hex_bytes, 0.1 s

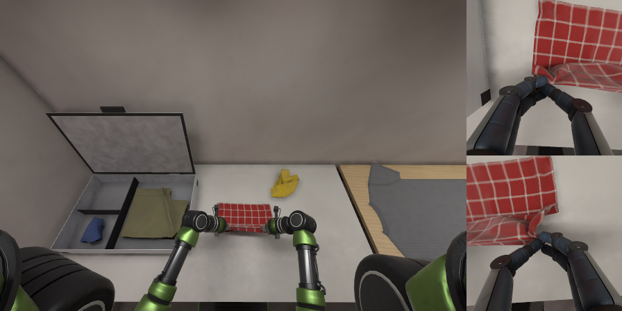R 180 873 235, 0 99 15, 100 0 -1, 0, tips 0 -11 145, 12 1 146, -12 1 146. L -68 872 241, 0 99 15, 100 0 -1, 0, tips 0 4 145, 12 -4 147, -12 -1 146. Base. Head 0 52. Camera 979, 0 79 62, 100 0 0

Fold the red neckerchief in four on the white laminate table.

85E80281C7FF7E0811FFF80080080080080080080080080086380581E7FE7E17FFFFF800800800800800800800800800800800800800800
